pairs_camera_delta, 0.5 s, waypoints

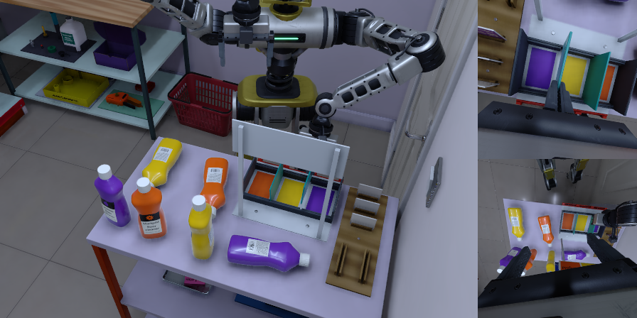R 18 -260 1206, 0 70 72, 100 0 -1, 110. L 218 33 1381, -13 89 44, -94 -25 24, 3. Base. Camera 1103, 0 -70 -72

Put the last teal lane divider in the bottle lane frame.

R: position x=+0 y=+0 z=+0 | L: position x=+1 y=+4 z=+4 rotation rx=-0.1 ry=+0.0 rz=+0.0 grip=-3 | base forward=+0 left=+0 turn_left=+0.0
